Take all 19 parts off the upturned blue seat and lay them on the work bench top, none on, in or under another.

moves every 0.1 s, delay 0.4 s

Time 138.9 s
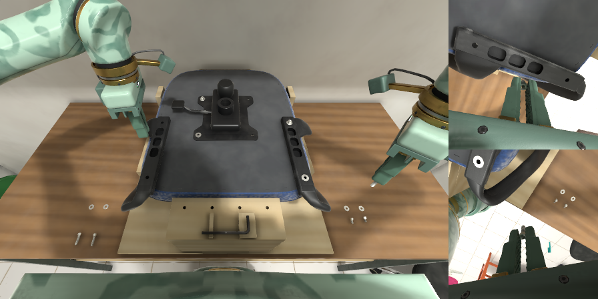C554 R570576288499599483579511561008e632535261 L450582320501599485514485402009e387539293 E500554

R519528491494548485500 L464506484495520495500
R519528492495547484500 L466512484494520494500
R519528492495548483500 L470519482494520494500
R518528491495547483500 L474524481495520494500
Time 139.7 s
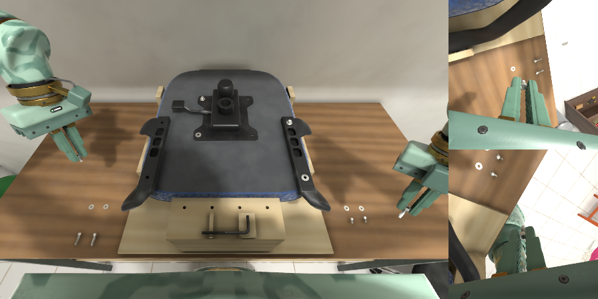C554 R590595280500594466562473427008e636538243 L417587306501595468451472417009e368535269 E500554

R499533496495545477500 L487535486495519491500
R499534496495545476500 L493537489495519491500
R499534497495544475500e495510519 L497539492495519491500
R499533497495543475500e494509520 L500540494495518490500
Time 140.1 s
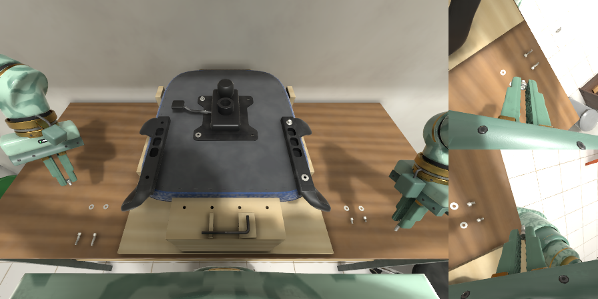C554 R595609277500590457489457410008e636540244 L406601298500592460426473438009e365539261 E500554

R498531497496540476500 L501541494495518490500
R499530497496535478500 L502540494495517490500
R500525498497525484500 L502536495496515491500
R500520500499515490500 L501532496497512492500
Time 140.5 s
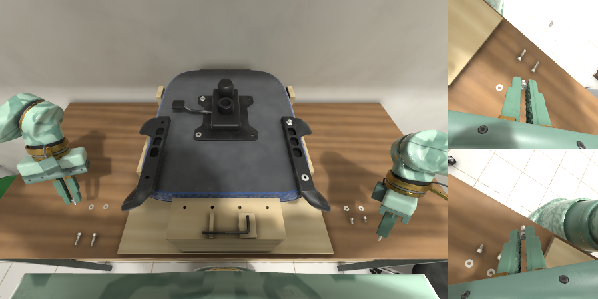C554 R594624276501586449423468445008e634545252 L403618293500588452408481465009e365544262 E500554

R499514502500506495500 L501525497498508494500
R499510504 L501518498499505496500
R500507505 L500511500
R500507504 L500507502
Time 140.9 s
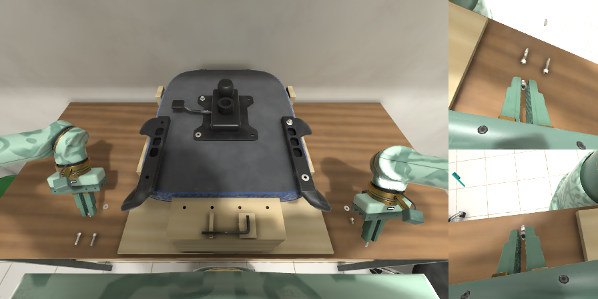C554 R594637275500583444400496494008e631550259 L403635290500583445401494491009e370551269 E500554

R500506503
R500505501 L500501501
hold
hold
